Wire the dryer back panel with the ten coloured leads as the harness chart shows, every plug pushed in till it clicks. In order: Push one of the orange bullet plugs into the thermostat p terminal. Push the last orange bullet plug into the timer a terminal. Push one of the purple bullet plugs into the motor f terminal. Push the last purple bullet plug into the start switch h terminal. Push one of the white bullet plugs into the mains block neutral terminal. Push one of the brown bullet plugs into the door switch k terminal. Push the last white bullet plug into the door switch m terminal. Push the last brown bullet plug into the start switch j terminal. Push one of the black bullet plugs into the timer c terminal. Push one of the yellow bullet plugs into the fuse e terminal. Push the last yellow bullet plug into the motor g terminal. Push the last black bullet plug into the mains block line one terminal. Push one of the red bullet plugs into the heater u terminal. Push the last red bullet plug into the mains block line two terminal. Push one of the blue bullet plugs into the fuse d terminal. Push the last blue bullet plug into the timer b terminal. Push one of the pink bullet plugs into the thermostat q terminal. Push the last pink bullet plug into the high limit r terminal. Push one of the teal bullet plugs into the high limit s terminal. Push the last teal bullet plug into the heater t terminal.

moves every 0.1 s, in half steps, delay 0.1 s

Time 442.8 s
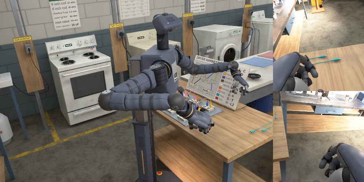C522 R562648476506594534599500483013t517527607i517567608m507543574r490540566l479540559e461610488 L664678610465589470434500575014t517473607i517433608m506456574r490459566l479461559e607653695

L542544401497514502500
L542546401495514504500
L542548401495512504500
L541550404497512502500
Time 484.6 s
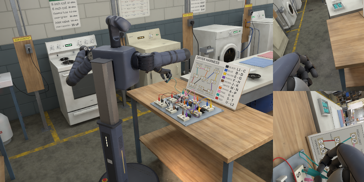C522 R558679714549581468560495580000t518535606i519555608m507545563r490543556l478542551e577609662 L409648761524594476430500429014t517474606i517432607m506457574r490460566l479461559e354654702

R534526417469510461500
R534542421469510461500e482524523
R527562439473510465500e464524543
R516574461477508472500e457538546
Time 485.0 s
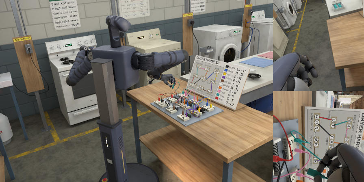C522 R566687697566556450564493577000t518535606i519555608m507545563r490543556l478542551e573613668 L409648761524594476430500429014t517474606i517432607m506457574r490460566l479461559e354655702

R507570483484506482500e461544535
R501558494491502491500e471540521
R499532498
R500510497499500498500t503520487i504481486
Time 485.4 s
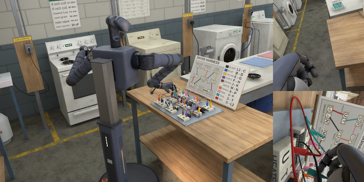C522 R566699694569546444565494576000t518535606i519555608m507545563r490543556l478542551e566621673 L409648761524594476430500429014t517474606i517432607m506457574r490460566l479461559e355654702

Rt503518489i504483488m500500499
Rt502515492i503486491r500501499l500501499
R498502501t501512494i502489493
R498506501498500504500i502488493
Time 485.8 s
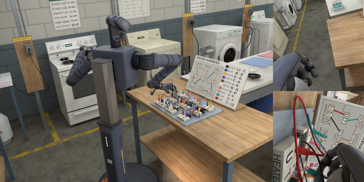C522 R567699694569545444565493575001t518535606i520555608m507545562r490543555l478542550e566622673 L409648761524594476430500429014t517474606i517432607m506457574r490460566l479461559e355654702

R497512502496500505500
R498516501495500504500
R498518501
hold
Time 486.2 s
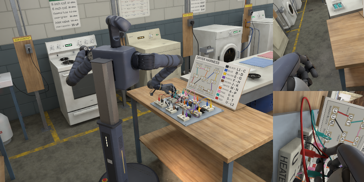C522 R566702694568545443565497576001t516535607i522555608m507545562r490543555l478543550e565623673 L409648761524594476430500429014t517474606i517432607m506457574r490460566l479461559e355654702

hold
R500500500
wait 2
R503500500
R507500503502500499500
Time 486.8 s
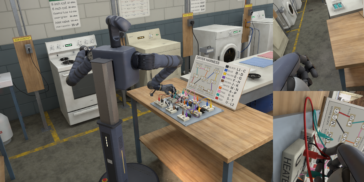C522 R566703695568545443565497576001t516535607i522555608m507545562r490543555l478543550e565624673 L409648761524594476430500429014t517474606i517432607m506457574r490460566l479461559e355654702

R507502503503500498500
R507502503503500498500
R507500503
R507500503502500499500
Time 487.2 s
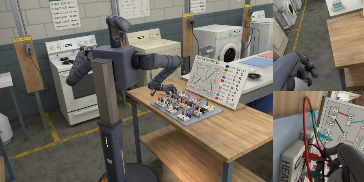C522 R568703695569546444565495576001t516535607i522555608m507545562r490543555l478543550e565624673 L409648761524594476430500429014t517474606i517432607m506457574r490460566l479461559e355654702

R506504501
R502506499
R499506498
R500506500
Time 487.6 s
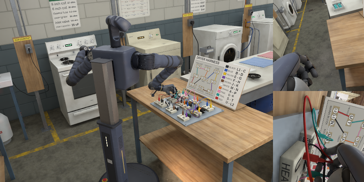C522 R568704695569546444565494576001t516535607i522555608m507545562r490543555l478543550e565625673 L409648761524594476430500429014t517474606i517432607m506457574r490460566l479461559e355654702

R500508500
R500508500
Rt503514492i499488492m500500501r500500501l501499501
Rt504517491i500485491
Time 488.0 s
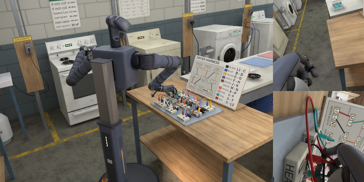C522 R568705696569546444565494576000t515535606i522555608m507545562r490543555l478542550e565625673 L409648761524594476430500429014t517474606i517432607m506457574r490460566l479461559e355654702

Rt505519489i501483489
Rt506521487i504481486
Rt506523485i505479484
R500500500t507525483i506477482
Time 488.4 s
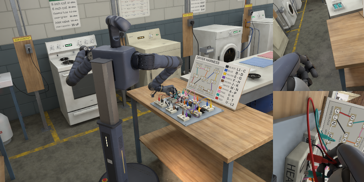C522 R568705695569546444565494576000t514535606i519555608m507545563r490543556l478542551e565625673 L409648761525594476430500429014t517474606i517432607m506457574r490460566l479461559e355654702

R496500501
R490502500
R487504499
R487506499
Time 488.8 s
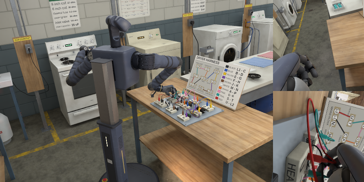C522 R567705695569546444565494576000t515535606i519555608m507545563r490543556l478542551e564626673 L409648761524594476430500429014t517474606i517432607m506457574r490460566l479461559e355654702

R489508498500500500500
R492510499
R492512499
R493512497
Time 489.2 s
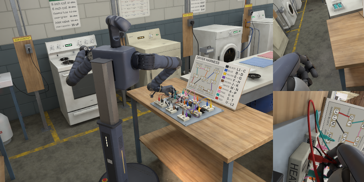C522 R566705695569545444565493575000t515535606i519555608m507545563r490543556l478542551e563627674 L409648761524594476430500429014t517474606i517432607m506457574r490460566l479461559e355654702

R493514497
R494516499
R494518499
R495520496
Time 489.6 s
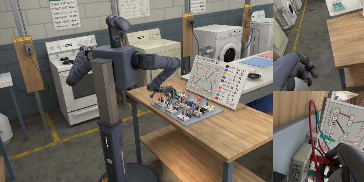C522 R566707695569545444565493575000t514536606i519555609m507546563r490543556l478542551e563628674 L409648761525594476430500429014t517474606i517432607m506457574r490460566l479461559e355654702

R496516498
R496518498
hold
L504500502
